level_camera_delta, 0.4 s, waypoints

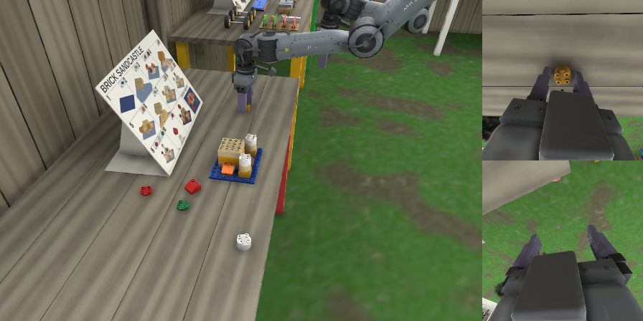R 319 550 1321, 0 100 0, 37 0 93, 94. L 15 638 1137, 0 100 0, 39 0 92, 47. Base. Camera 660, 0 62 79, 100 0 0

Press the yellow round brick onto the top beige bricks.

R500500500 L500504500500500500453 B500500500
